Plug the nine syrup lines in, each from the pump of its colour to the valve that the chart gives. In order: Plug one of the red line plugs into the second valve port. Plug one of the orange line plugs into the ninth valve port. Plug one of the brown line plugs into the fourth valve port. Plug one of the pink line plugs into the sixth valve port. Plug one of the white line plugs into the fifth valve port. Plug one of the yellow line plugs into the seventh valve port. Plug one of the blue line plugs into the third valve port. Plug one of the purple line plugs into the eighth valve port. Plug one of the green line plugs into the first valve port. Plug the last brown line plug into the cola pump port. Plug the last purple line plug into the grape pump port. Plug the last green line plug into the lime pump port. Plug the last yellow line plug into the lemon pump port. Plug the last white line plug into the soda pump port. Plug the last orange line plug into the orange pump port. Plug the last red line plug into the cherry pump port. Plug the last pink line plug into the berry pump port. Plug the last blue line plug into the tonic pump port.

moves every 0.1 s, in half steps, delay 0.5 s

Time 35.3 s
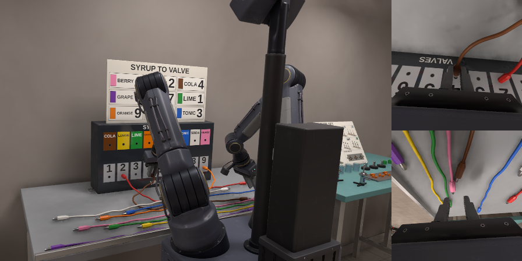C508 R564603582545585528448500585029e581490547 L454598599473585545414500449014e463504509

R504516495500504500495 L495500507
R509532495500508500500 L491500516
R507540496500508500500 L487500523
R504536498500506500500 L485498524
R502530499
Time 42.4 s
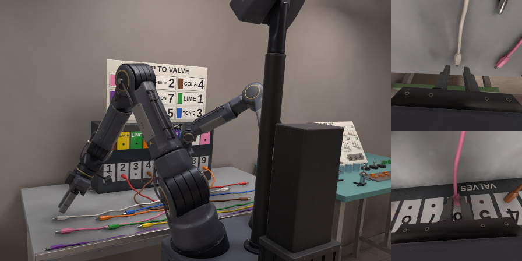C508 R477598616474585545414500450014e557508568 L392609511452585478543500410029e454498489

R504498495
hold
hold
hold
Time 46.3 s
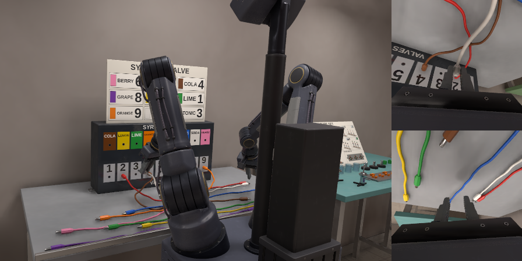C508 R573598601529585545416500554029e595489541 L454589578461585535433500426015e470493494

R577508483500528500500 L521522543503514501500
R565506486502524499500 L511518533
R552504488502516499500 L506512520
R541502492500508500500
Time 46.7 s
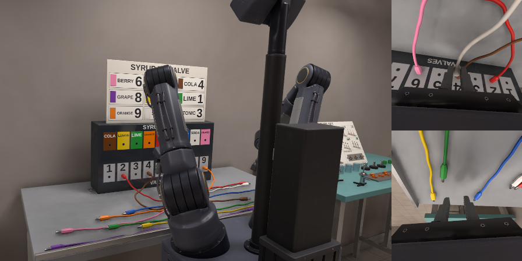C508 R595601597540585535434500575029e599489537 L466594595471585543417500444015e471499506

R526500493 L499498498
hold
R501500497
hold
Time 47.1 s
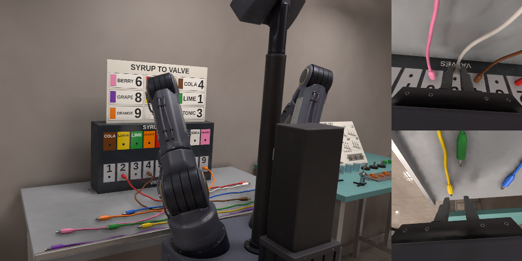C508 R610603595545585527449499586029e601489536 L469599603473585545414500449015e472504513

hold
hold
hold
R498496496 L498498496
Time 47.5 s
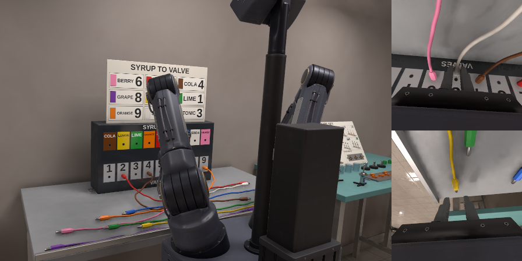C508 R613603594545585527450500586029e602489535 L469599603473585546414500449015e472504513

hold
L498500496
L498500496
hold
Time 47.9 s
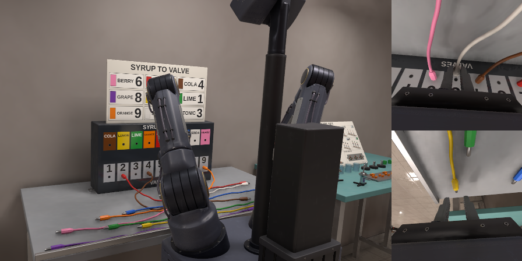C508 R613603594545585527450500586029e601489536 L469599603473585545414500449015e472504513

L497496499
L496494505
L494494510
L492496511
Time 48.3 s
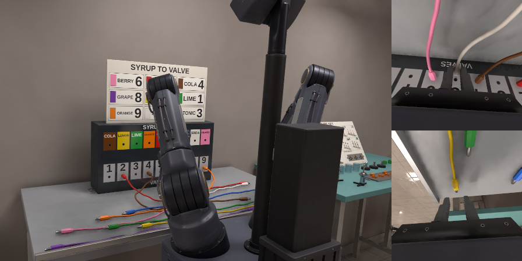C508 R613603594545585527450500586029e602489535 L469599603473585545414500449015e472504513

L492498511
L494498510
L494498510
hold
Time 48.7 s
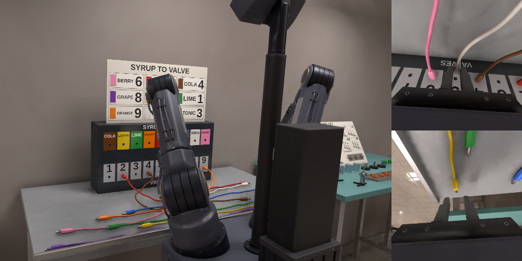C508 R613603594545585527450500586029e602489535 L468598604473585545414500449015e471505514

hold
hold
R496516497500498500500 L493498508
R495534496 L488498516
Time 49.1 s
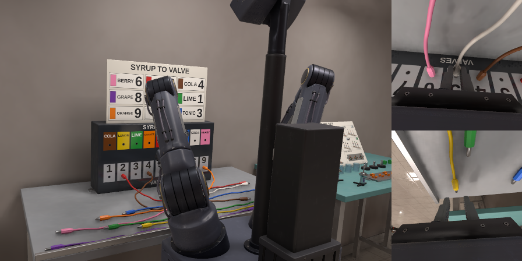C508 R613603594545585527450500586029e602489535 L466598607473585545414500449015e470506515

R495540496499498498500 L485500522
R498536496 L485500522e486516512
R497530499
R497520499
R497510499 L494498506
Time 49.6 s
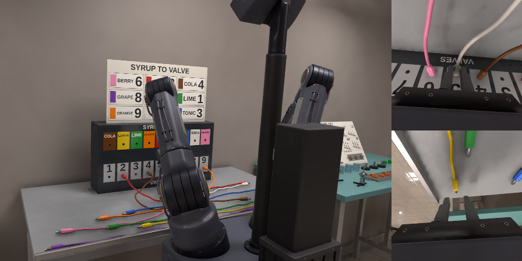C508 R613605594545585527449500586029e600490540 L466598608473585545414500449015e470507516

L498498496
L500498496
L500498496
hold
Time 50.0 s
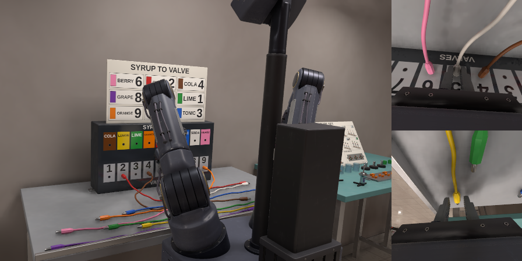C508 R612613594545585527448501586029e596492548 L465598609474586544414500449015e468509517

R501498497
R501498497 L500498496500500500500
hold
R501498497
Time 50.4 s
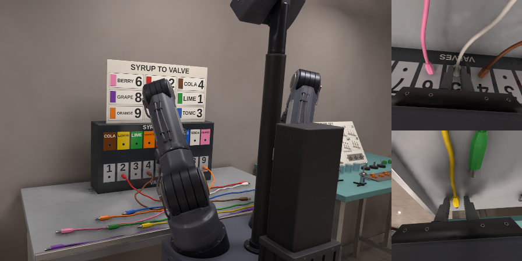C508 R612614594546585527448501586029e596492548 L465598609473585545414500449015e469508516

hold
R501498497
hold
L500498496
hold
R501498497502500499471 L500498496500500500515
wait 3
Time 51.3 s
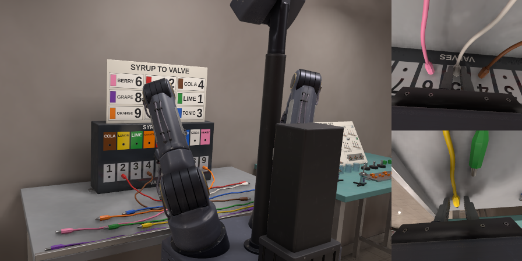C508 R612614594545585527448501586029e596492548 L465598609473585545414500449015e469508516

hold
hold
R496486497500498500500 L499492489
R493466499501494502500 L501480472
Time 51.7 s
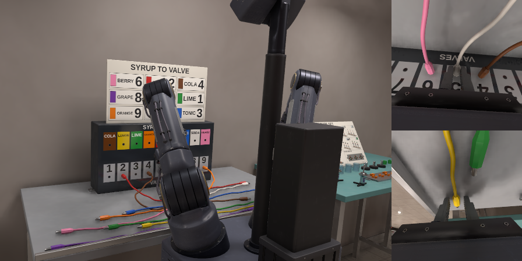C508 R613614594546585527449500586022e596492548 L465598609473585545414500450020e468508516

R479448502501486502500 L498474458500492500500
R458440507500476500500 L492480452500478500500
R439442513499468498500 L489488449500468500500
R424452516500466500500 L485494447500464500500
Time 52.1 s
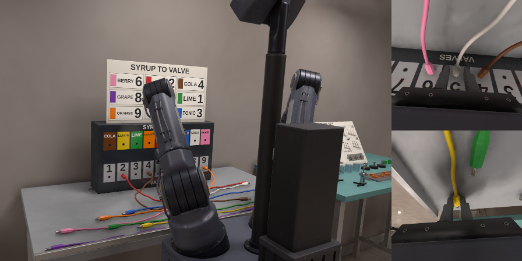C508 R612613594546585527448500585014e597492547 L465598609473585545414500449030e468507516

R415462516500466500500 L481498444500464500500
R407470516500464500500 L482500441500462500500
R405480517500464500500 L483500443500462500500
R405486517500464500500 L484502445498464501500
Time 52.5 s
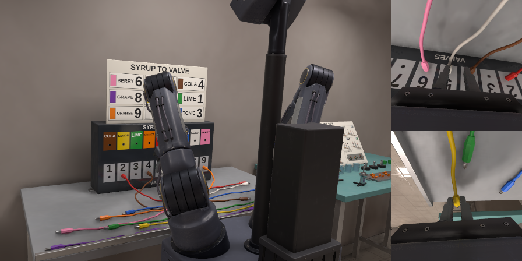C508 R606602595541585534437500578014e601489536 L464594600469585542420500440030e470503511

R403488518501464502500 L481502444498464501500
R405490517499464503500 L481502444500464500500
R402492516501464502500 L481504444500462500500
R402496516500464500500 L483506443500462500500
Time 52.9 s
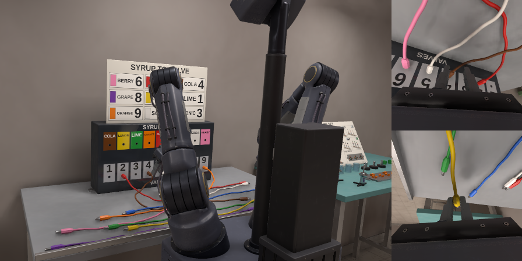C508 R584595599530585544417501555014e602488532 L460594587457585531442500418030e476498506

R400498517500464500500 L483506443500464500500
R404498515501464502500 L483506443500464500500
R401498515501462502500 L483506443498462501500
R404498515500464500500 L484506445498464501500
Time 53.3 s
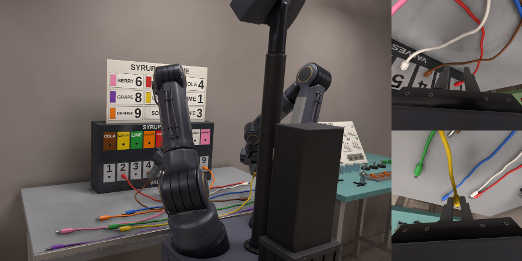C508 R563593603516585550405500531014e597488537 L456594575450585517467500406030e478496504

R405502517500464500500 L484508445500464500500
R403502518501464502500 L483508443500462500500
R403504518501464502500 L483508443500464500500
R405506517500464500500 L485508442500464500500e486500496
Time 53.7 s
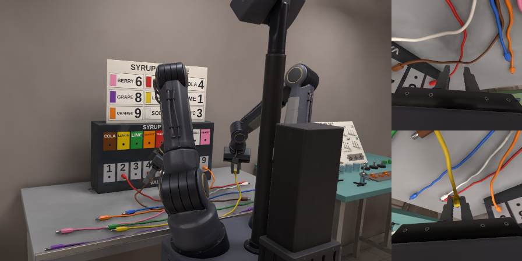C508 R541592607502585553400500503014e588490545 L453596563447585503495500400030e479495502

R409508517500466500500e467526545 L486508444500462500500
R417510519501468502500 L484508445500462500500
R431512519501474502500 L486510449500466500500
R442510515501480502500 L488508452498468501500
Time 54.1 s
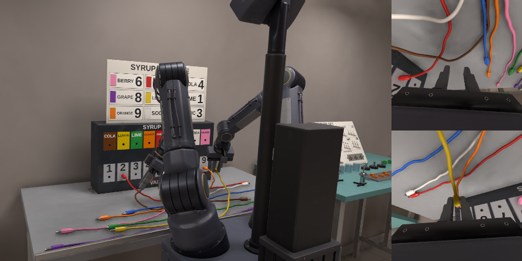C508 R520593611488585551403500476014e579493552 L449598551448585488522500403030e479494501

R455510513500488500500 L491506457498472501500
R467510511 L493506465500478500500
R480508506 L493506470500484500500
R494502501501500502500 L491504471500490500500
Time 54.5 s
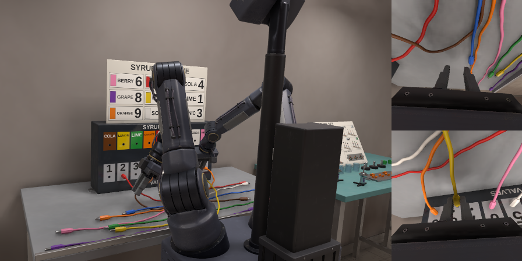C508 R501596615476585547411500454014e572498561 L446600539454585475548500412030e477494500

L495502478500494500500
L499500489
hold
hold
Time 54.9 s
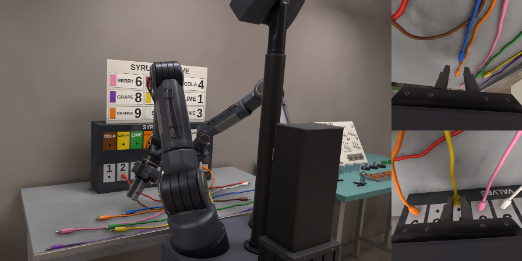C508 R493599617474585546414500450014e567502565 L444602532459585467563500422030e475494499

hold
hold
hold
hold
R497498506
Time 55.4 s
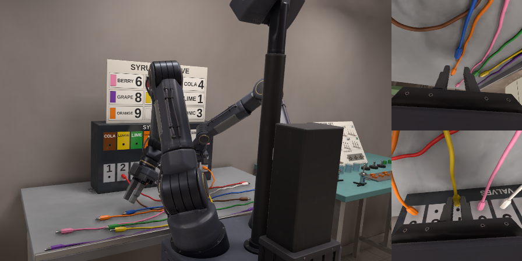C508 R493599617473585546414500449014e567502565 L444602529460585465565500424030e475493498

R491496514
R490498515
R493498513 L502500499
R494498510
R494498510
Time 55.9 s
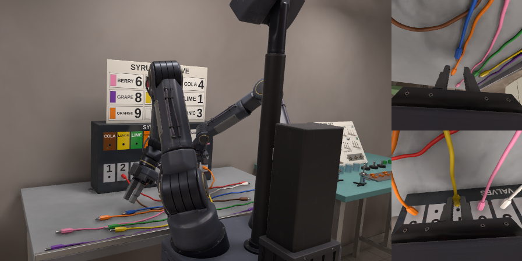C508 R493598618473585546414500449014e567502565 L444602529460585465565500424030e475493498

hold
hold
hold
R495498507 L501516502504506495494
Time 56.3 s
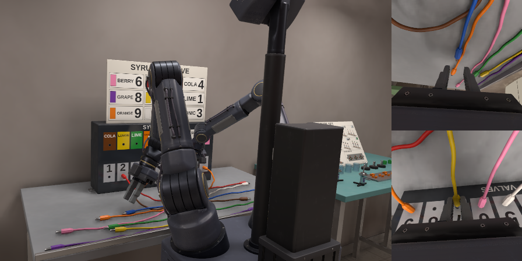C508 R491598621473585546414500449014e566504567 L444603529460585465565500424030e475494498

R491498516 L505534504507512492500
R486498521 L505538504505510493500
R486498521 L503534501503508494500
R488498520 L501528502
L500520500
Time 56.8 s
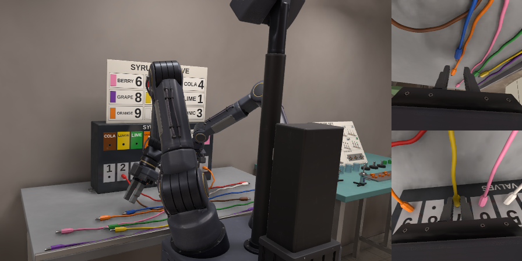C508 R491598622473585546414500450014e565505568 L444603529460585466564500424030e474494499

R496498505
R501498497
R502498495 L500500500
L501500497
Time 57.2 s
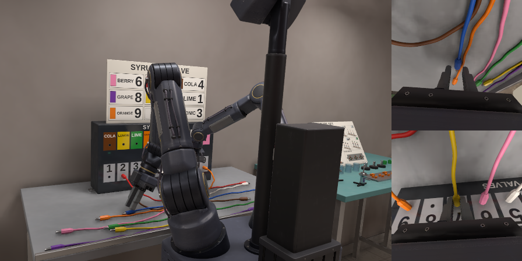C508 R489598624474586545414500450014e564507570 L444611530462588472559499419024e473496502

hold
hold
hold
R500498496500498500515 L501500497500500500477
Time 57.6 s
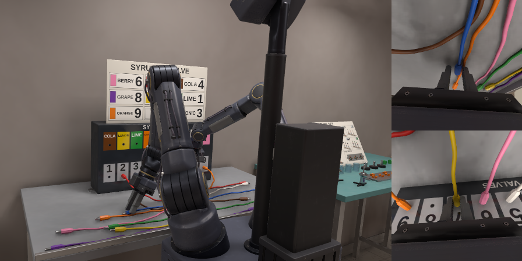C508 R489598624473585545414500450014e565506569 L444613530462588472559499419024e473496503

hold
hold
hold
hold
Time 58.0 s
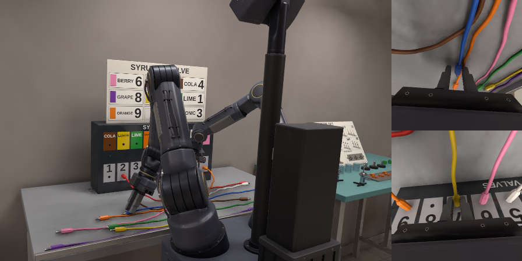C508 R489598624473585546414500450014e564506569 L444613530462588472559499419024e473496503

hold
R503496496 L500496500
R514486483 L498484501501506502500
R524476469500502500500 L499470503501514502500
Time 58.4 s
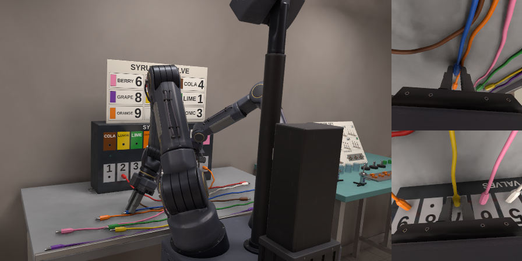C508 R489598624473585546414500449029e565506569 L444613530462588472559499419015e473496503

R535476456500514500500 L500460504501522502500
R542484452500526500500 L500458509501530502500
R548490449500532500500 L500456516501534502500
R551496447500536500500e504476466 L501458522501536502500
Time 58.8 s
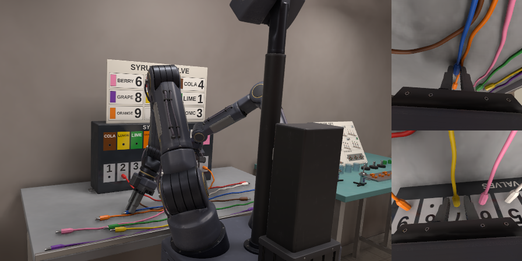C508 R490598624473585546414500449029e566505568 L444612530462588472558499419015e473496502

R551498447499538498500e504482470 L500460530501538502500
R551500447499538498500e503484471 L501464536501538502500
R550502446500536500500 L502470542501536502500
R552504445500536500500 L505476547501536502500
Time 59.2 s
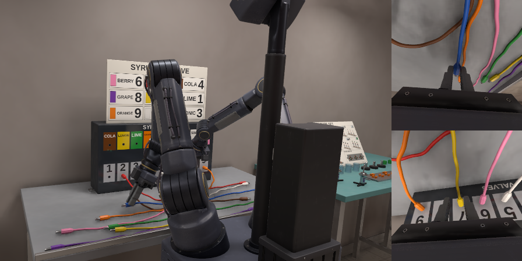C508 R498594614479585549408500461029e569497559 L444604532456588480542501409015e474491493

R552506445499538498500 L503482548499538503500
R551506447499538498500 L503486548501538502500
R552506445500538500500 L505492552500538500500
R551506443500536500500 L505494552501536502500
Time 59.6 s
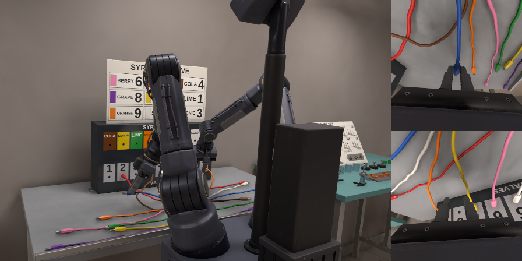C508 R509594603493585553401500488029e570493552 L444596539452587494515501401015e474489487

R553508442499536498500 L505496552501536502500
R554508444499538498500 L505498552501538502500
R552508445500538500500 L502500551503538501500
R549508444500536500500 L504502550503538501500
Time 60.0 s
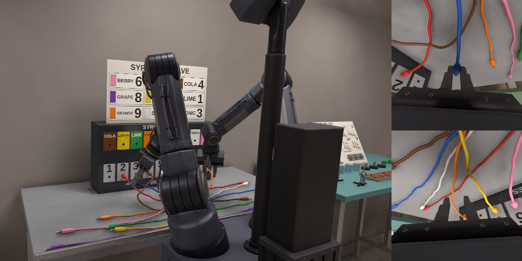C508 R520595592508585552401500516029e571491547 L444592550451587508486501401015e473490488

R549508444500536500500 L504502550501536502500
R549510444500536500500 L501504549501536502500
R551510443499538498500 L500506550500538500500
R549510444499536498500 L500508546500536500500
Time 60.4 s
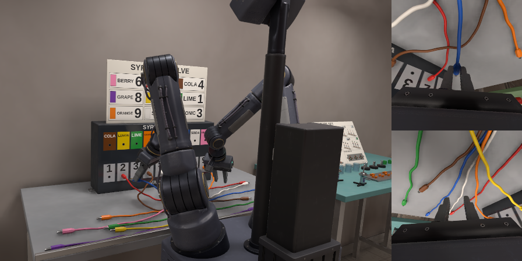C508 R532597580522585548410500543029e572489543 L445592562454586521459501409015e471491490

R546510446500534500500 L499510544501534502500
R539508454500530500500 L498508539503530501500
R534506461499524498500 L498510530503526501500
R530506463497520499500 L498508526501522502500
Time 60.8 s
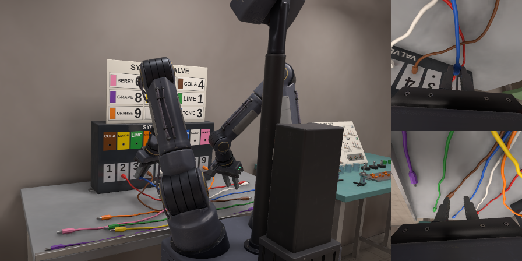C508 R543599568534585540424499565029e572488541 L445593574461586534435500424015e468494494

R525506471498514501500 L497510524500514500500
R521504475 L495510521500506500500
R512502484 L497506511
L499500503
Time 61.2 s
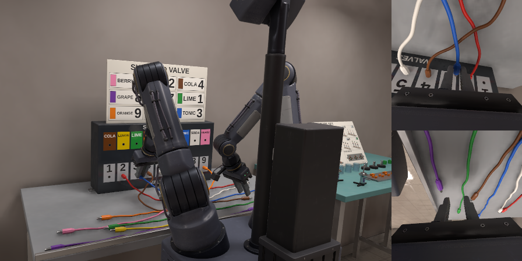C508 R553601558543585531443499582029e573488540 L444595583470585543419500442015e462497497

hold
hold
hold
hold
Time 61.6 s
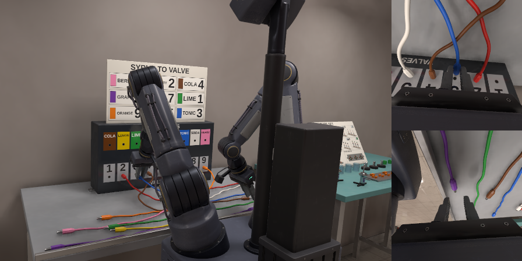C508 R558602552546585527450500586029e574487539 L443598588473585545414500449015e460500500

R500500500
hold
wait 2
L497496504
L496494509
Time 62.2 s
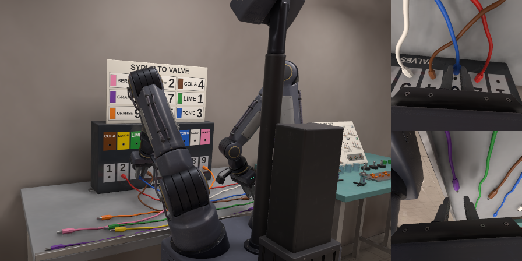C508 R558602552546585526449500586029e574487539 L443598589473585545414500449015e460500500

L495496512
L493498513
R502500499 L494498510
L494498510
hold
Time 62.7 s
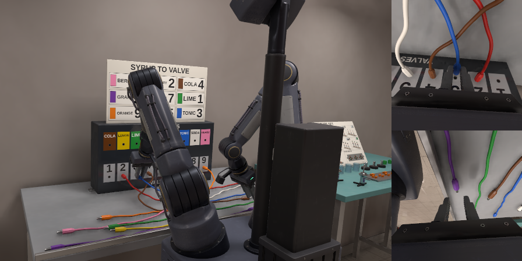C508 R558603552546585526449500586029e574487539 L443598590473585545414500449015e460500501

hold
hold
hold
R497516499500494500496 L496498509
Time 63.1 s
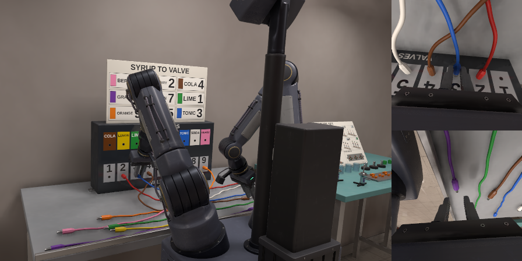C508 R558603552546585526449500586029e574487539 L441597592473585545414500449015e459502502

R496534500500488500500 L491498516
R498542501502490499500e447516524 L487498523
R500538500e451516522 L489498522
R500530500e461512512 L488498520
R500522500e471508504 L492498511
R500510500e487504500 L497498504
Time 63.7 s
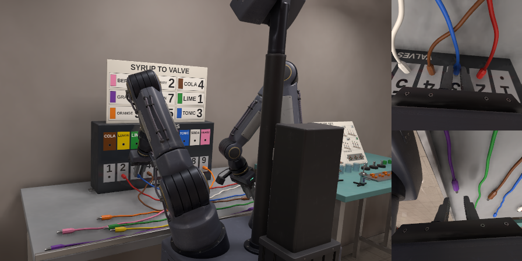C508 R557604552545585527448500585029e572488539 L441597593473585545414500449015e458502503

Re497500499 L503498496
L503498494
hold
hold
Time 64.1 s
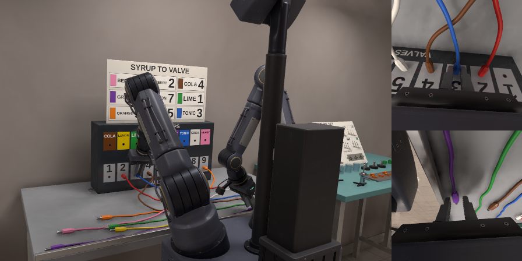C508 R557613552545584530444500583025e559491543 L440597595474586543414500449015e457504504

L503498496
hold
R501500497500498500475 L503498496500500500515
hold
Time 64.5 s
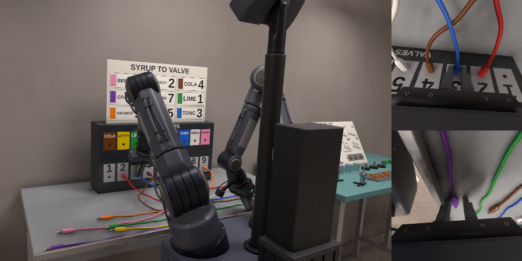C508 R557614552544585530444500583025e559492543 L440598595473585545414500449015e458503504

hold
hold
hold
hold
R500488500500498500500 L503492489
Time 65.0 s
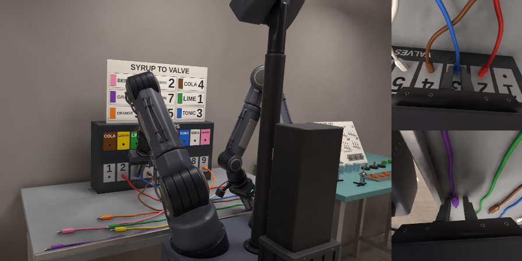C508 R557614552544585530444500583020e559491543 L440598595473585545414500449023e458503504

R499470503500494500500 L507480471
R494454510501484502500 L507474453500494500500
R486444521500474500500 L503480442500480500500e515472465
R477442537500468500500 L499488435500470500500
R469452548500466500500 L496494434500466500500
